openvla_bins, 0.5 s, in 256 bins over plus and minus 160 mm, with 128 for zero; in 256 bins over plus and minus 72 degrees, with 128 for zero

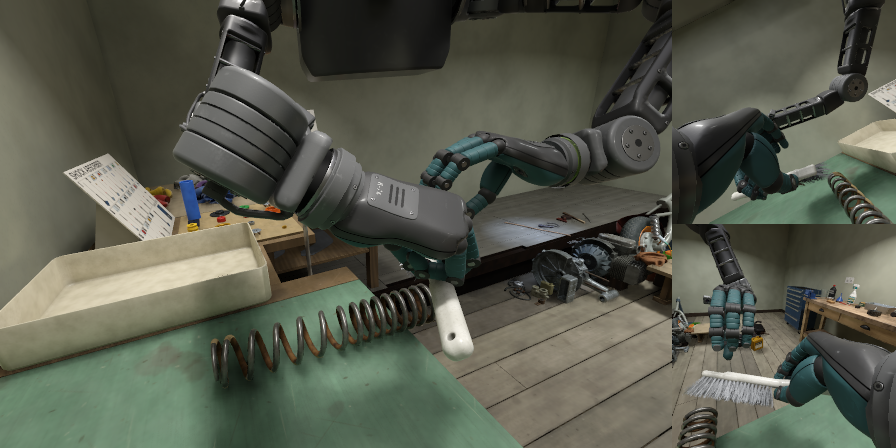R 101 44 330, 35 64 69, 92 -8 -39, 5, tips 14 34 125, 24 55 126, 6 54 125, -10 40 65. L 132 -26 397, -72 68 14, 66 60 45, 43, tips 15 -18 124, 21 -76 126, 4 -76 125, -13 -77 122. Base. Camera 1182, -7 -94 -35

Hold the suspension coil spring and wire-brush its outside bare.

128 128 128 128 128 128 0 128 128 128 128 128 128 128 128 128 128 128 128 125 130 123 119 135 126 118 128 128 128 128 128 128 128 128 128 128 128 128 128 128 128
